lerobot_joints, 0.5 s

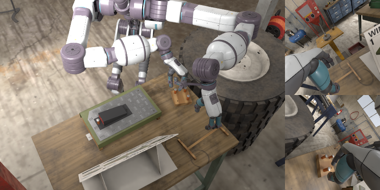R joints 124 -5 -93 118 44 -79 54, 445 360 77, 35 -5 -94, 36 93 8, 16, tips 22 33 153, 23 83 155, 9 55 92. L joints 151 73 -106 104 74 -90 72, 706 506 205, -13 -12 -98, -72 -67 17, 68, tips 22 -13 153, 33 -102 155, 9 -102 154. Torso joints 350. Base. Camera 1430 373 1255, -60 -12 -79, -19 98 0
{"right_j1.pos": 123.6, "right_j2.pos": -5.5, "right_j3.pos": -93.1, "right_j4.pos": 118.1, "right_j5.pos": 44.0, "right_j6.pos": -78.5, "right_j7.pos": 54.5, "right_grip.pos": 13, "right_thumb_x.pos": 21.5, "right_thumb_y.pos": 32.8, "right_thumb_z.pos": 153.3, "right_index_x.pos": 22.9, "right_index_y.pos": 82.8, "right_index_z.pos": 155.3, "right_middle_x.pos": 8.8, "right_middle_y.pos": 54.7, "right_middle_z.pos": 92.4, "left_j1.pos": 150.6, "left_j2.pos": 73.3, "left_j3.pos": -106.4, "left_j4.pos": 104.1, "left_j5.pos": 74.3, "left_j6.pos": -89.9, "left_j7.pos": 71.6, "left_grip.pos": 58, "left_thumb_x.pos": 21.5, "left_thumb_y.pos": -13.2, "left_thumb_z.pos": 153.0, "left_index_x.pos": 33.4, "left_index_y.pos": -102.2, "left_index_z.pos": 154.6, "left_middle_x.pos": 9.3, "left_middle_y.pos": -101.9, "left_middle_z.pos": 154.1, "t1.pos": 350.3, "forward.pos": 0.0, "left.pos": 0.0, "turn_left.pos": 0.0}

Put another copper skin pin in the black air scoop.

{"right_j1.pos": 117.2, "right_j2.pos": -5.7, "right_j3.pos": -92.2, "right_j4.pos": 117.6, "right_j5.pos": 39.6, "right_j6.pos": -81.5, "right_j7.pos": 51.2, "right_grip.pos": 13, "right_thumb_x.pos": 21.6, "right_thumb_y.pos": 32.9, "right_thumb_z.pos": 153.3, "right_index_x.pos": 23.1, "right_index_y.pos": 83.3, "right_index_z.pos": 154.5, "right_middle_x.pos": 8.8, "right_middle_y.pos": 54.6, "right_middle_z.pos": 92.1, "left_j1.pos": 150.8, "left_j2.pos": 73.3, "left_j3.pos": -106.3, "left_j4.pos": 104.1, "left_j5.pos": 74.4, "left_j6.pos": -90.0, "left_j7.pos": 71.5, "left_grip.pos": 58, "left_thumb_x.pos": 21.8, "left_thumb_y.pos": -13.3, "left_thumb_z.pos": 153.0, "left_index_x.pos": 33.4, "left_index_y.pos": -102.0, "left_index_z.pos": 154.6, "left_middle_x.pos": 9.3, "left_middle_y.pos": -101.6, "left_middle_z.pos": 154.0, "t1.pos": 349.3, "forward.pos": 0.0, "left.pos": 0.0, "turn_left.pos": 0.0}
